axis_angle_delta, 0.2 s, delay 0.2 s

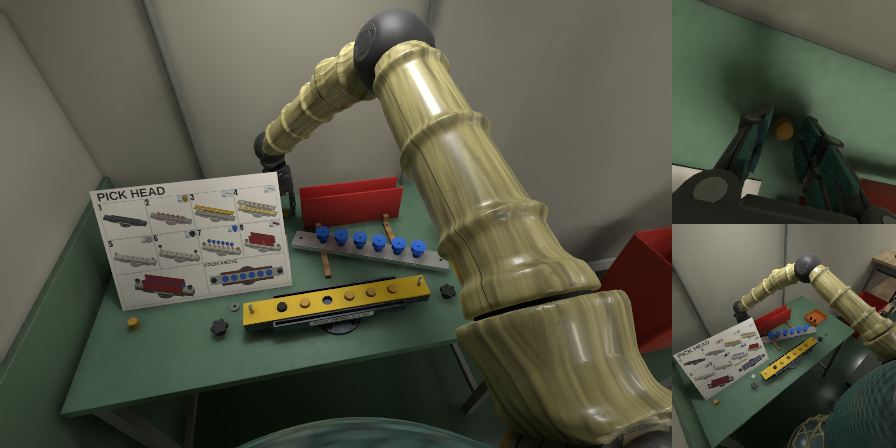R 918 -174 886, 5 -7 -100, -20 -98 6, 35. Base. Head -22 44. Camera 126 -31 1575, 67 -27 -69, -37 -93 0

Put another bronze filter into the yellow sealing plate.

position: 0.0 -0.1 0.0; gripper: 0.0
base: 0.0 0.0 0.0
